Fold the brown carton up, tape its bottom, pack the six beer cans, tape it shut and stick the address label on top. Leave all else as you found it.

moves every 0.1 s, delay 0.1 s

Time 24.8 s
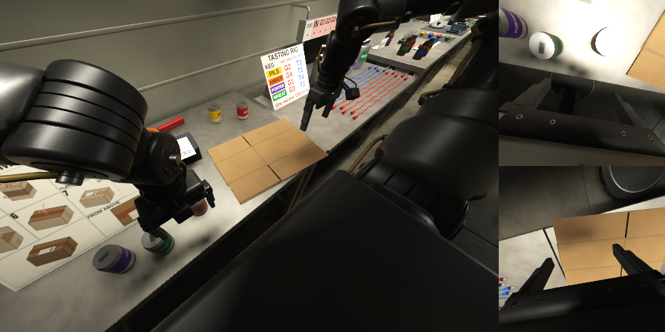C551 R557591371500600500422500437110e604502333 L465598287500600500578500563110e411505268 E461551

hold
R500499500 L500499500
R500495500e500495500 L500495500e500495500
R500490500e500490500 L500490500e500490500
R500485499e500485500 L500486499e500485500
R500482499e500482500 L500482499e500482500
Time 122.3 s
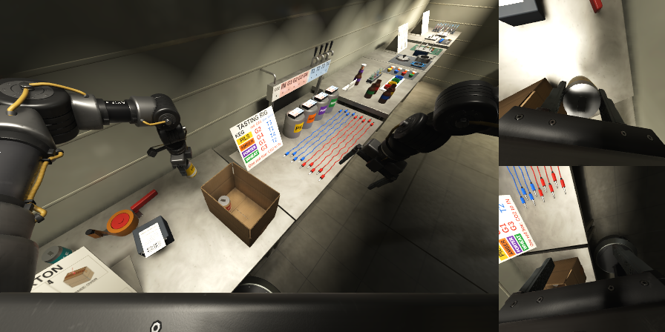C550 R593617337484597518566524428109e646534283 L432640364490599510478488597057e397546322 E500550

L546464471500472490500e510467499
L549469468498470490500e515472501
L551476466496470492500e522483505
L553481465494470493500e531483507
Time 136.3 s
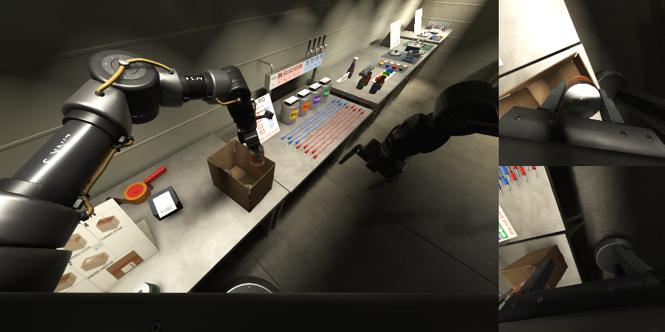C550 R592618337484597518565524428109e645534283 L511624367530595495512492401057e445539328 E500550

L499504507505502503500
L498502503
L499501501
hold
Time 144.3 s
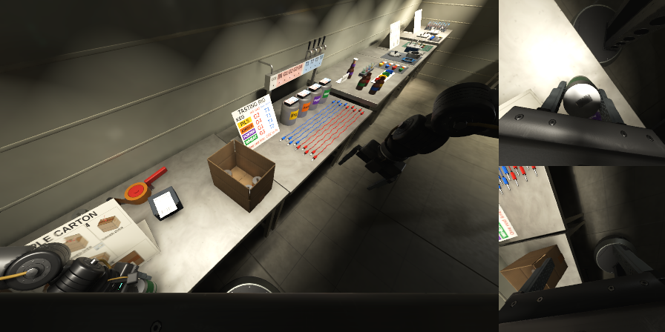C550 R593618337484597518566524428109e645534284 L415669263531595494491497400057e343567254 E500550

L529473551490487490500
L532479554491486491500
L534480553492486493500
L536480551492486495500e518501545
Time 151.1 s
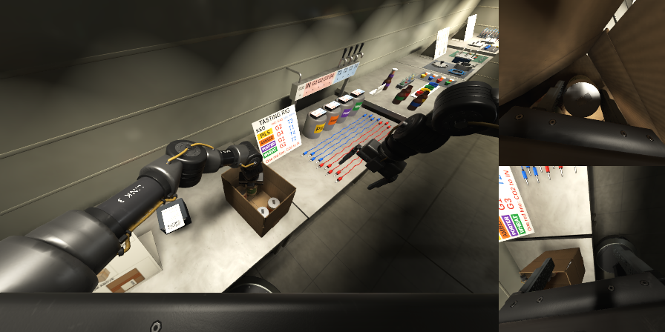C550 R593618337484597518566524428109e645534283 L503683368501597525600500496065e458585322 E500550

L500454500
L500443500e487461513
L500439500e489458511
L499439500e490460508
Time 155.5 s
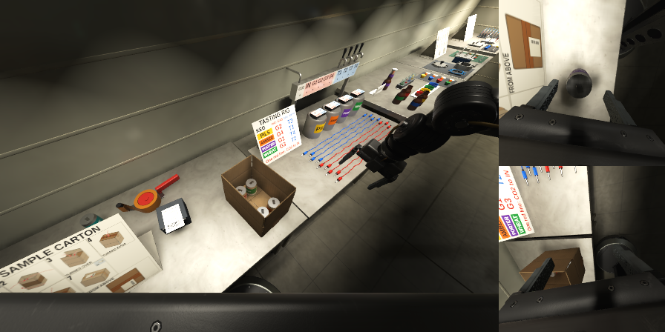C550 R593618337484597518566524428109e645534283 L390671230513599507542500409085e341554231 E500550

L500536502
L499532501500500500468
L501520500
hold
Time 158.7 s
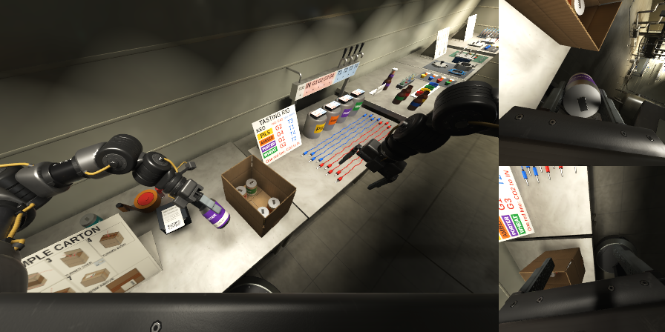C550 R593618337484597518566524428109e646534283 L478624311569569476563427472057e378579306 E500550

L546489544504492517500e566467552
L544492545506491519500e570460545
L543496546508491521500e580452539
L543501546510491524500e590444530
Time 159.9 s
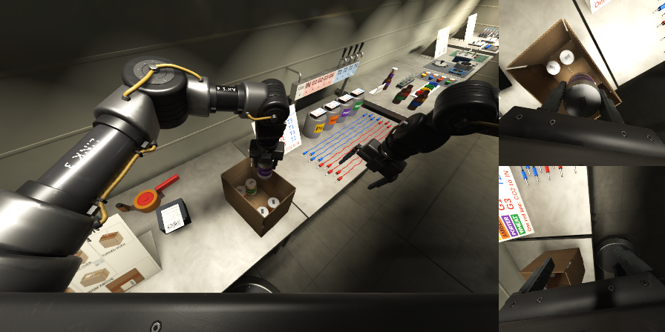C550 R593617337484597518566524428109e646534283 L516626353503599515599499487057e459541326 E500550

hold
hold
L500513500
L499528500
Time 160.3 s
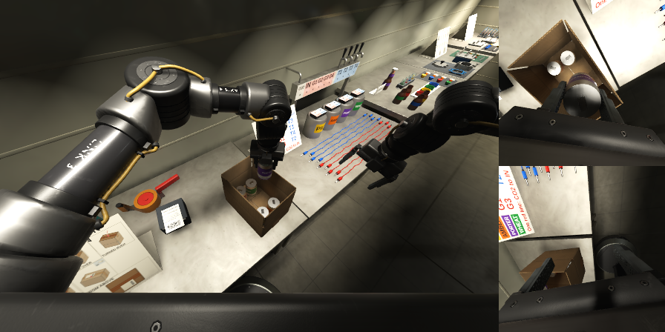C550 R592618337484597518566524428109e645534283 L516627353502599515599500487057e459542327 E500550

L499542500
L499549501
L501553500
L501553499e504543496
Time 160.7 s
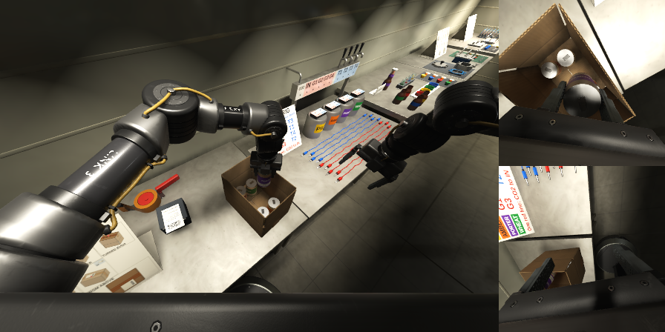C550 R593617337484597518566524428109e645534283 L516646353502599515599500487057e462557326 E500550

L500553499e503550493
L499552500e504552490
L498552499
L500549499
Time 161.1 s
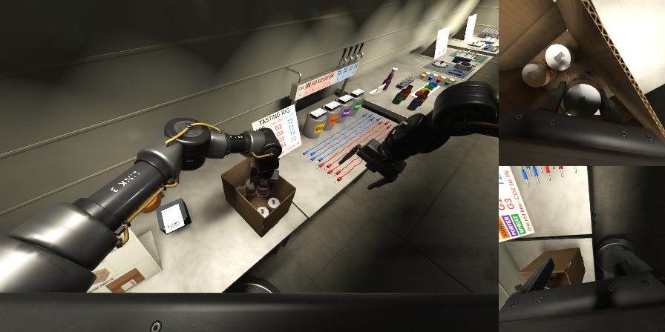C550 R593618337484597518566524428109e645534283 L516666354502599515599500487057e463573324 E500550

L501536500e507531487
L500522500e504521491
L499512499
L500506500500500500510
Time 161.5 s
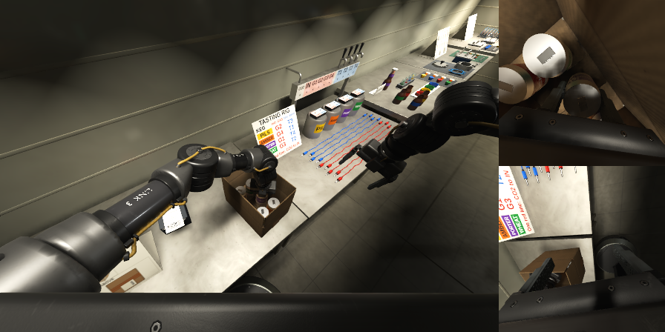C550 R592618337484597518566524428109e645534283 L516683353502599515599500487057e466586319 E500550

L500502500500500500508
hold
hold
L499498500
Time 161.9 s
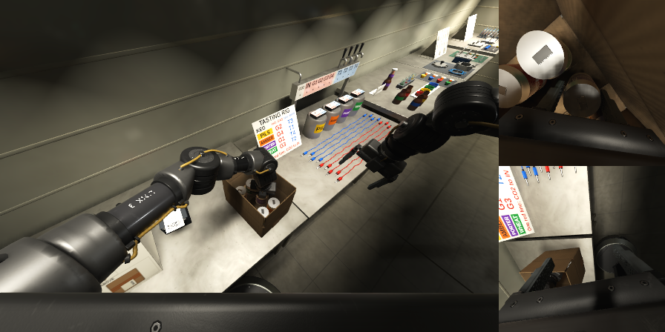C550 R593618337484597518566524428109e645534283 L516684354502599515599500487065e467587318 E500550

L499486500
L499471500
L500455500
L500445499
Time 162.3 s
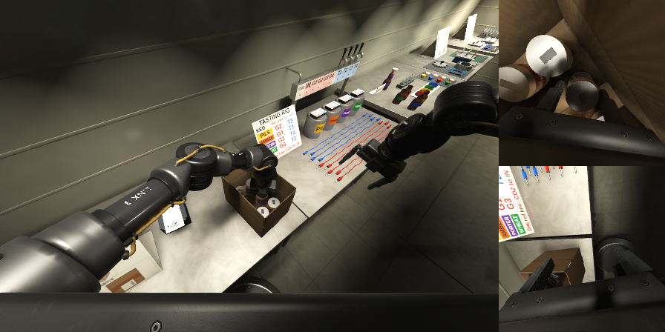C550 R593618337484597518566524428109e645534283 L516676353502599515599500487065e463581322 E500550

L500440500e490461513
L500442500e492460510
R500500500 L500448499e496460508
L499459499499500500520e498464506
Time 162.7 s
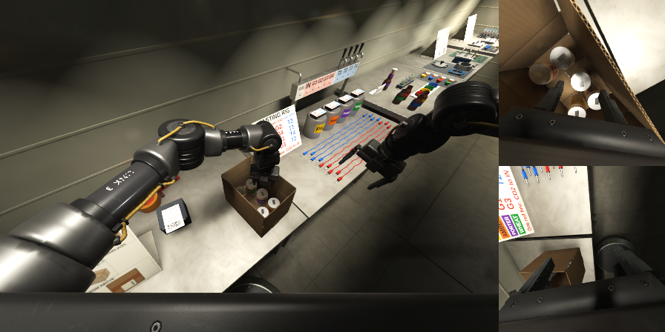C550 R593618337484597518566524428109e645534283 L516652354503599515599500487065e459565326 E500550

L493468500499503500500e494467506
L486472500498506500500e484469505
L468476499497511500500e465468507
L450480498496515499500e446467507
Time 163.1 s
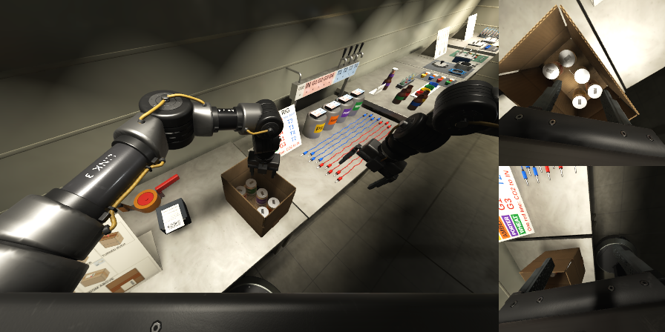C550 R592618337484597518566524428109e645534283 L512637353503599513598500480085e451550329 E500550

L439486496496516499500e439470503
L434492495497516499500e434481499
L434497493497516499500e434493495
L435499494497516499500e436495491
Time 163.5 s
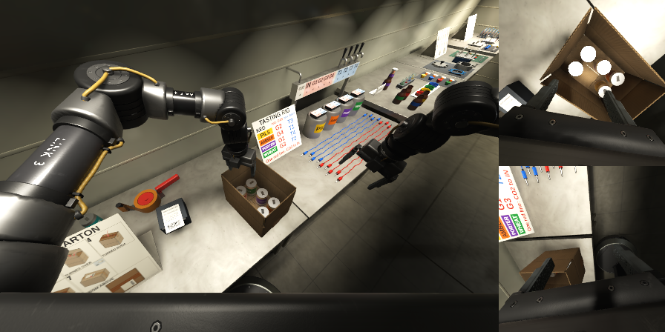C550 R593618337484597518566524428109e646534283 L486632352507599508591497458085e424542329 E500550

L435503493497515499500
L435503492498515499500
L435505491499515499500
L436505491499515499500
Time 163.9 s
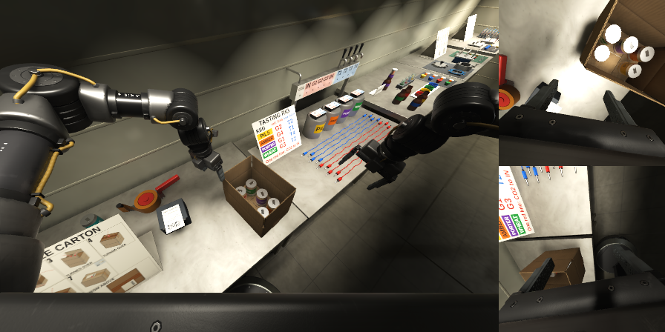C550 R593618337484597518566524428109e645535283 L462634349510599503580494441085e403542324 E500550

L436507490499515499500
L437508490499515499500
L437508489500515499500
L437508489500514500500
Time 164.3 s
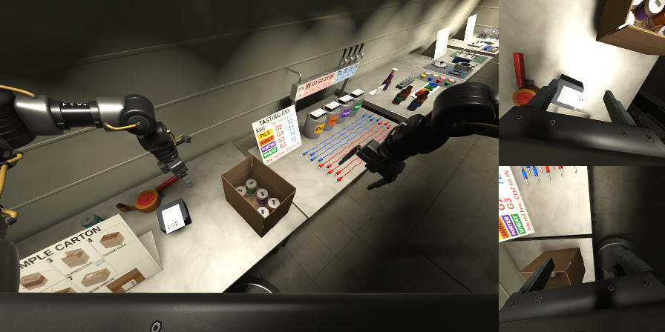C550 R593618337484597518566524428109e645535283 L434637345512599500565492424085e380544312 E500550

L437509488500514500500
L436510488501515499500e468502466
L437510487501515499500e472501467
L436510487501515499500e476503469
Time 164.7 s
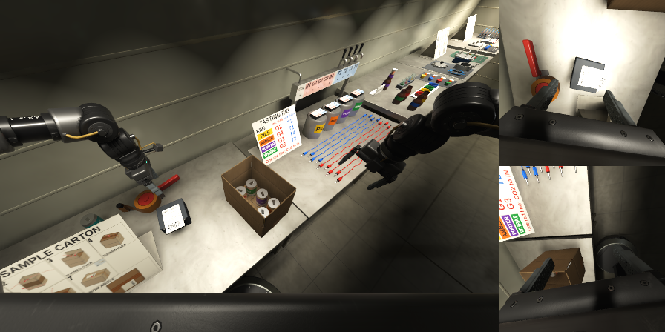C550 R593618337484597518566524428109e645534283 L407640340513599498547491412085e364545297 E500550

L437511487501515499500e479507471
L438512486501516500500e481512473
L438512485502516500500e485510475
L438513486502515499500e487510479
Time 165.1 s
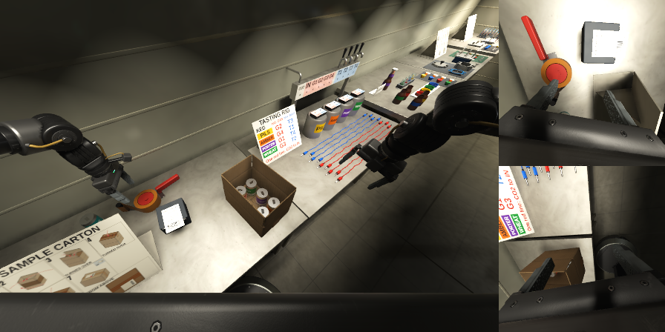C550 R593617337484597518566524428109e645534283 L380644334514599496526492404085e355548284 E500550

L438514485502515499500e491512483
L439516485502516500500
L440519485503517500500
L442522486503517500500e501516502
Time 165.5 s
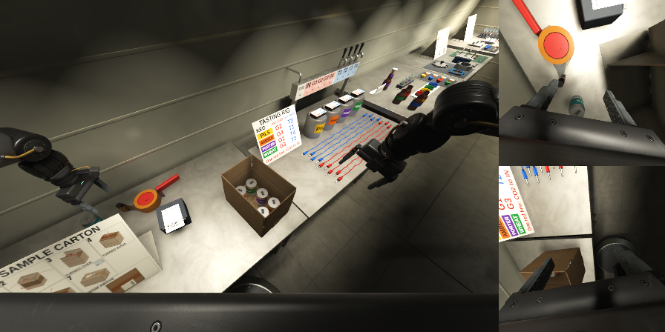C550 R593617337484597518566524428109e646534283 L350652327515599495500495400085e350554277 E500550

L446529486503517500500e505524509
L455534489503515500500e510530515
L472531493502511501500e510529513
L487525497501506501500e509523510
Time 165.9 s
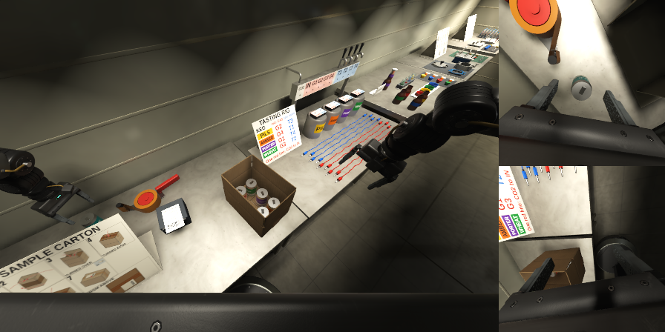C550 R593618337484597518566524428109e646534283 L328664321515599496478499403085e354565282 E500550

L497516500501503501500
L500509501
hold
L500501500
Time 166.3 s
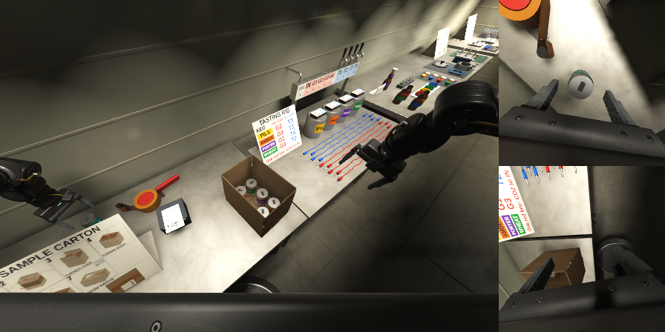C550 R593618337484597518566524428109e645534283 L326670321514599496473500404085e355569283 E500550

hold
hold
L500515499
L500530498500500500487
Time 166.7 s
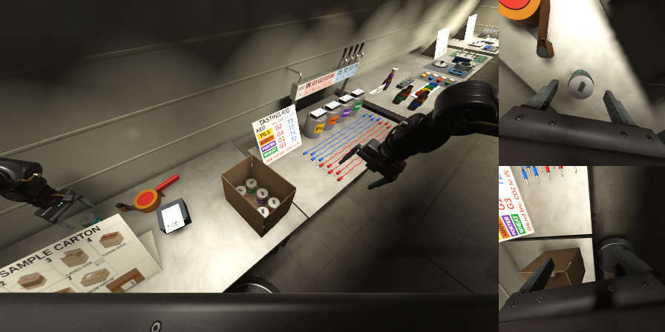C550 R593618337484597518566524428109e645534283 L326673321514599496474500404085e356571284 E500550

L501536499
L500532500500500500473
L500519500
L500507500
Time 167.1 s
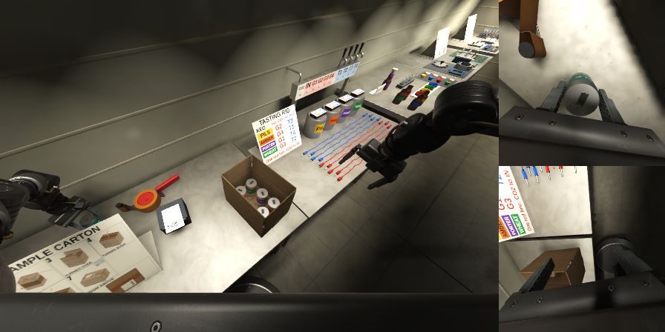C550 R593618337484597518566524428109e645534283 L326685320514599496473500404057e362583288 E500550

hold
L500501499
L500493500500500499494
L501483500
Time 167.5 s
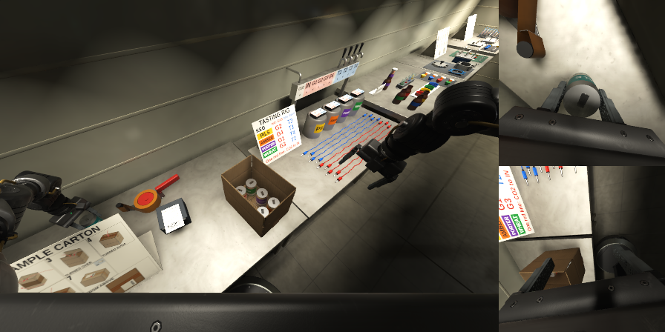C550 R593618337484597518566524428109e645534283 L326685320514599496473500404057e363583288 E500550

L503471501500501500500
L507463501500504501500
L520456504499508502500
L533453507499512502500
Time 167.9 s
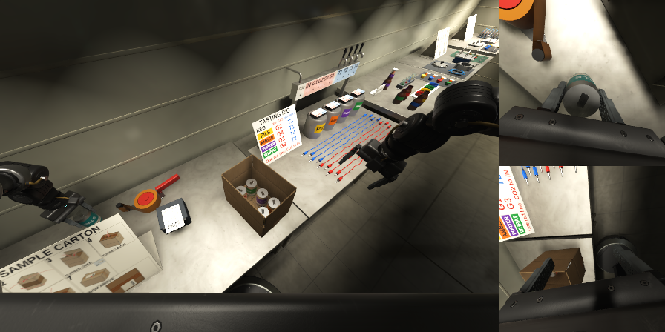C550 R593617337484597518566524428109e646534283 L330670321512599495468499405057e354567282 E500550

L545457510498514502500
L553463512498515502500
L558469512498516502500e501479505
L560473511498515502500e505482512
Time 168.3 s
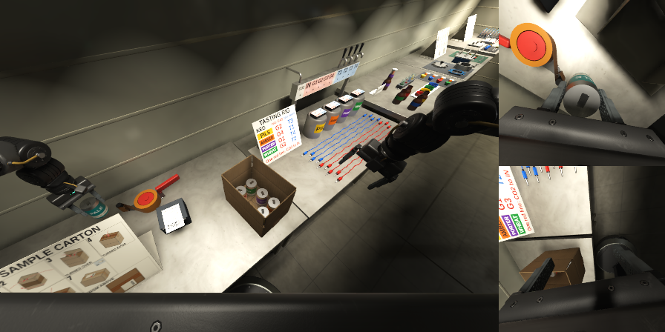C550 R593618337484597518566524428109e646534283 L351654326507599491448496415057e351556279 E500550

L563476512498515502500
L562479510498515501500
L563480511498515500500e518488528
L563481509498514500500e523483532
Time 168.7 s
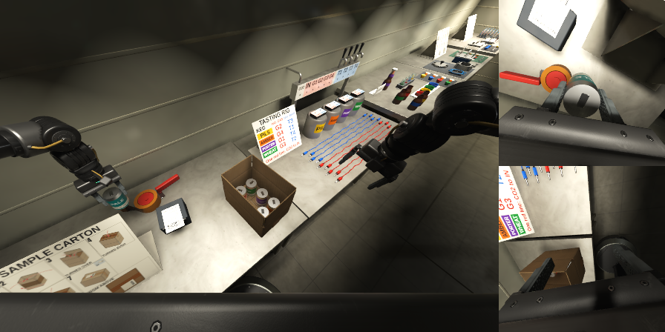C550 R593618337484597518566524428109e645534283 L377645331502599487431492428057e357550288 E500550

L564481509498514500500e528481535
L563482508498514500500e533478536
L564483507498514500500e538480537
L565483507498514500500e539485535
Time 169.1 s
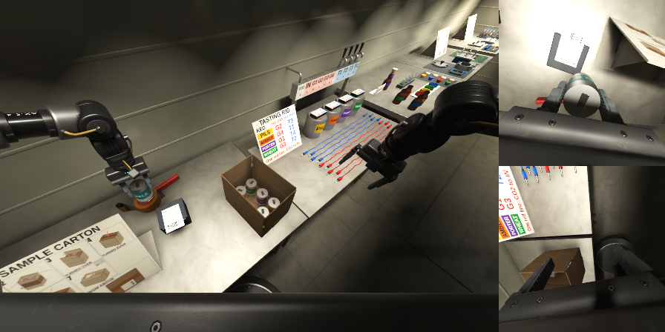C550 R593617337484597518566524428109e646534283 L401638334499599485419490443057e366543299 E500550

L565484506498513499500e540489532
L564485505499513498500e547482530
L564485505499513498500e552480528
L565484505499513499500e552483525
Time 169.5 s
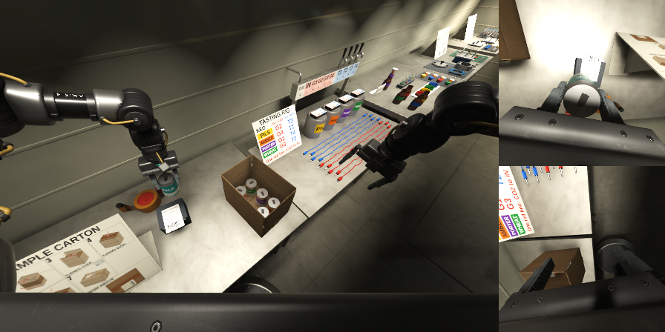C550 R593618337484597518566524428109e646534283 L429631336497599483409490460057e385537313 E500550

L565486504499513499500e553490522
L566487504499513498500e554492519
L565489504500513497500e554494515
L565490504500513497500
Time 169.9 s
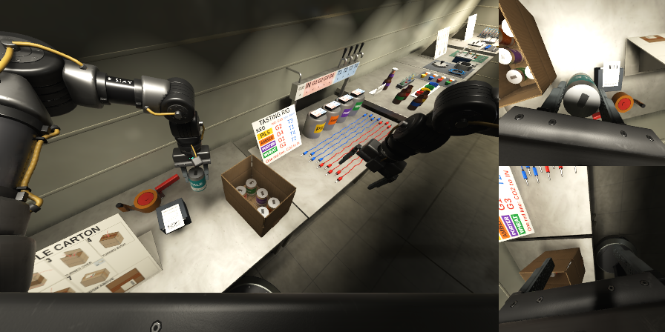C550 R593618337484597518566524428109e645534283 L457626338495598482403492479057e408532323 E500550

L565492503500513497500
L566494502500513497500
L565498502501513497500
L561502502501512496500
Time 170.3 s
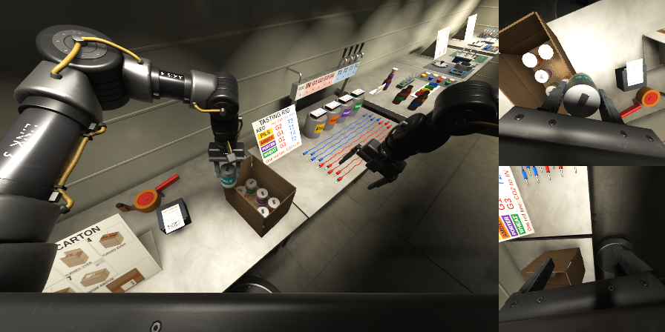C550 R593618337484597518566524428109e645534283 L488623340496599484400496501057e439531328 E500550

L545506501501510497500
L527508501501507497500
L512507501501504498500
L505504501501502499500
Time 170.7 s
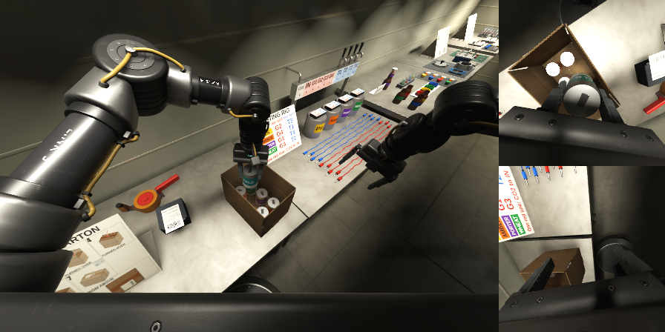C550 R592618337484597518566524428109e645534283 L502626340498599485401500512057e451534327 E500550

hold
hold
hold
L500513499
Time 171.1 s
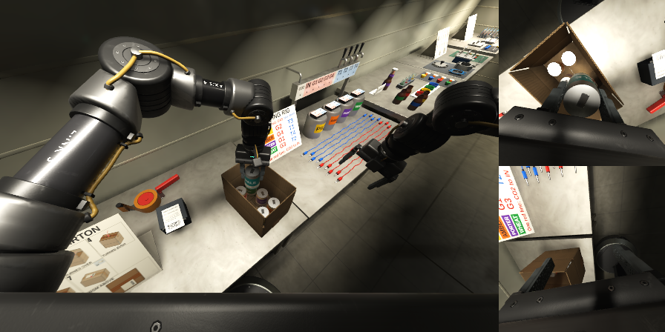C550 R593618337484597518566524428109e645534283 L503627340498599485401500513057e452534327 E500550

L499528499e505516502
L499542500
L499548501
L500552500
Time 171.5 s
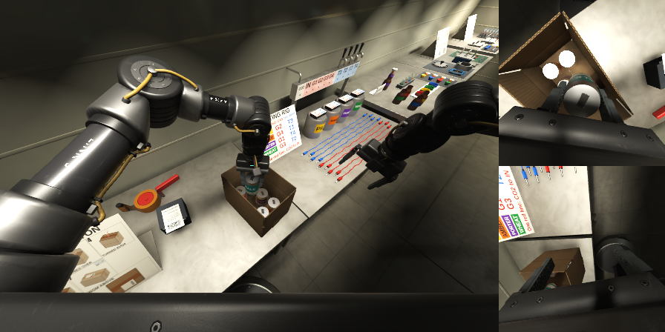C550 R593617337484597518566524428109e645534283 L503640340498599485401500513057e454541328 E500550

L500553500
L500552500
L500552500
L500551499e508546492
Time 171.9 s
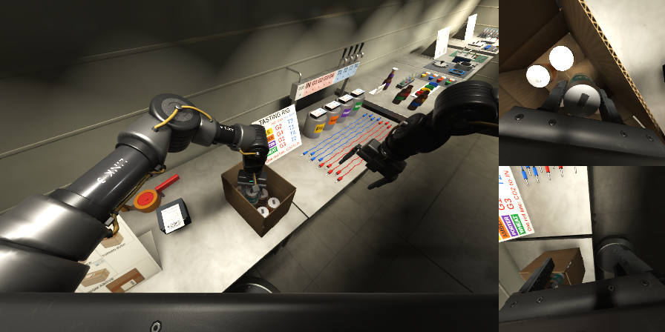C550 R593618337484597518566524428109e645534283 L503663340498599485401500513057e458558327 E500550

L500548500e506548489
L499536499
L499523500
L500511500
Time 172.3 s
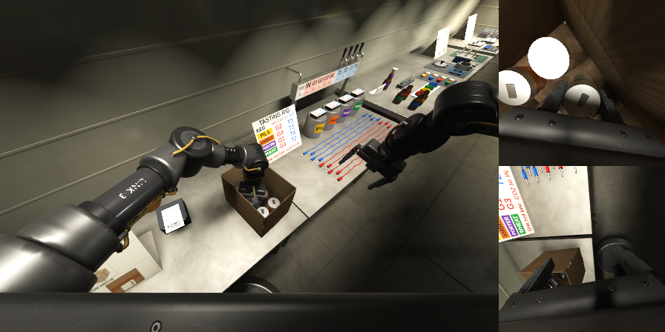C550 R593618337484597518566524428109e645534283 L503682340498599485401500513057e461576323 E500550

L500506499500500500510
L500502500500500500508
hold
hold
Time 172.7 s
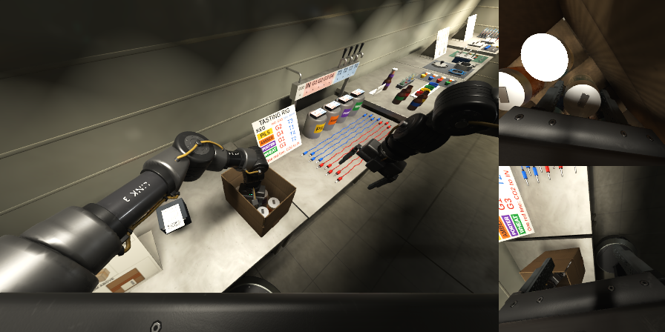C550 R593618337484597518566524428109e645534283 L503684340498599485401500513066e463579322 E500550

hold
hold
L500498500
L500487500
L500473500
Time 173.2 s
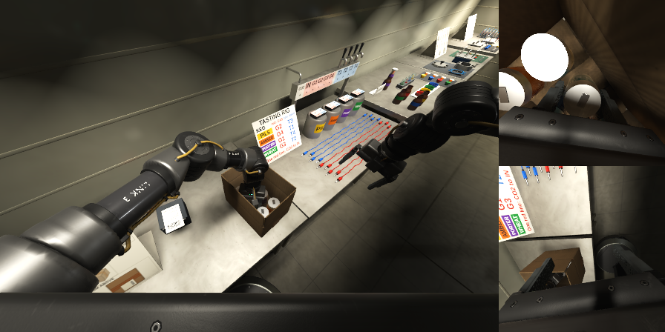C550 R593618337484597518566524428109e645534283 L503684340498599485401500513065e462578323 E500550

L499458500
R497500500 L499448499
R487503499 L500443499
R474507499 L500444500
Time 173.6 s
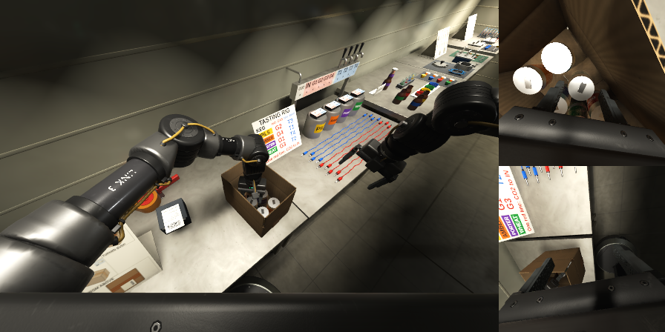C550 R592618337484597518565524428109e645534283 L503668340498599486401500513065e457567327 E500550

R460511499500499499500 L499450500
R448514499500498499500 L499458500500500500495
R441515498e463500543 L499466500500498500500
R439515497500499500500e456499543 L497473502500493501500e498476501
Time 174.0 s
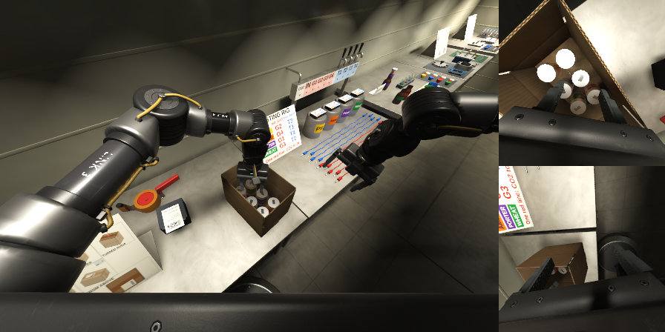C550 R576622337484597517567523429109e636534296 L503646340498599486401500513065e452552329 E500550

R439513496e451500542 L494477506500480502500e494477500
R440511495e447502539 L490480511501466504500e491479500
R441509495501501501500e447503534 L485487517501457505500e488490500
R445508494 L482494520501453504500e486495501
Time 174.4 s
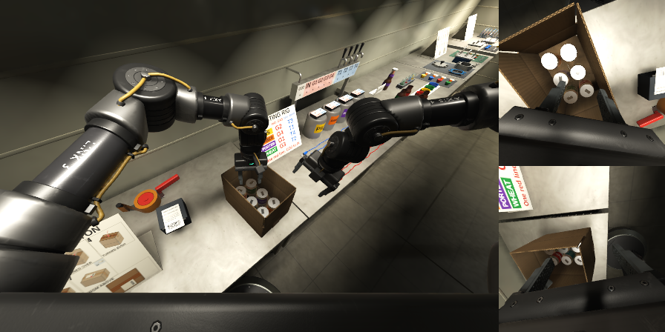C550 R550628335485597517567523430109e615534314 L501636343499599487401497484060e450543329 E500550

R459509495500501501500 L481497523501451504500e483500502
R476509496 L480498525501451504500e484503502
R489506498500501501500 L480499525500451503500e484503502
R496504499 L481499525500451503500e486502501
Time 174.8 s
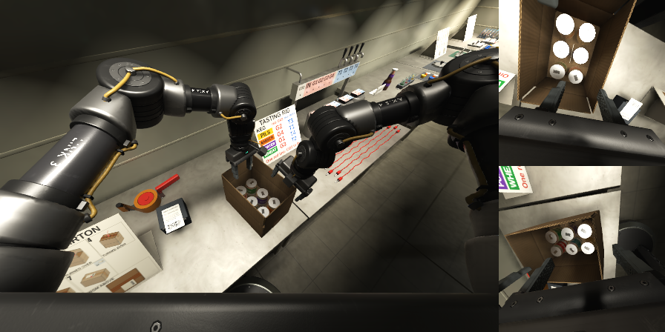C550 R533632333484597518566524429109e599536323 L493634352502599488436492424060e444542329 E500550

R498502499 L482501525499453502500
L483504523498457501500
L487508516498468500500
L493511508499480500500
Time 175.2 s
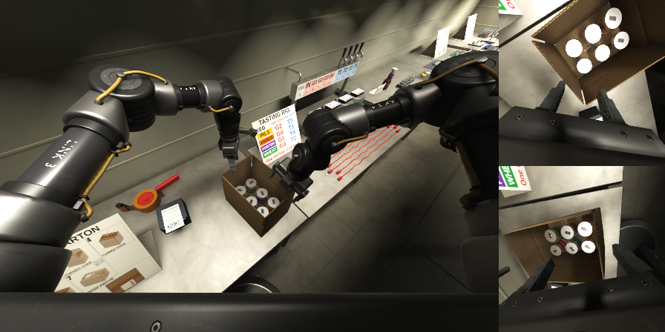C550 R531633333483597518565524428109e596537324 L484634364508599489506489401060e437547330 E500550

L498509504500489500500
L500504502500494500500
hold
hold
